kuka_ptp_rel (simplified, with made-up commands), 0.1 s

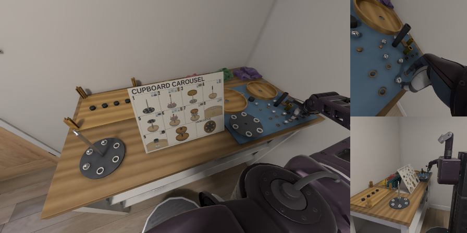R joints 76 103 -103 58 83 -38 41, 206 -766 61, 0 0 -100, 27 -96 0, 15, tips 13 20 105, 13 59 105, 6 37 62, -8 34 55, -18 33 50. Torso joints 648. Base. Head -26 49. Camera 119 -39 527, 59 -29 -75, -45 -90 0

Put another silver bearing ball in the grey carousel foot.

PTP_REL {A1 -0.05, A2 0.05, A3 0.10, A4 0.19, A5 -0.19, A6 -0.05, A7 0.21}
GRIP(14.8)
